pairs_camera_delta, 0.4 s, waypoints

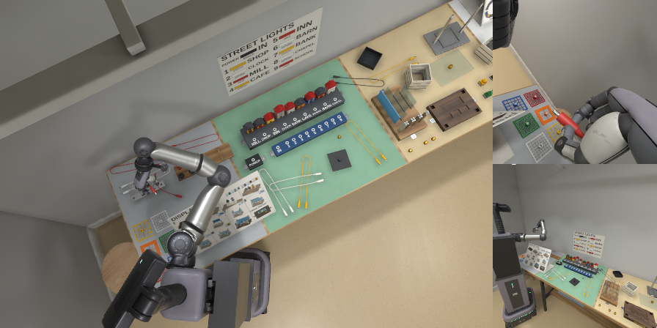R -353 96 1346, 30 43 85, -68 72 -13, 0, tips 18 30 89, 15 47 92, 5 38 53, -8 37 47. Base. Camera 1687, -9 -27 -96

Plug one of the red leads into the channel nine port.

position x=-46 y=+50 z=-104 rotation rx=-5.9 ry=+10.1 rz=+18.4 thumb thumb_x=+1 thumb_y=+18 thumb_z=-12 index index_x=+5 index_y=-19 index_z=-15 middle middle_x=+0 middle_y=+0 middle_z=+0 ring ring_x=+0 ring_y=+0 ring_z=+0
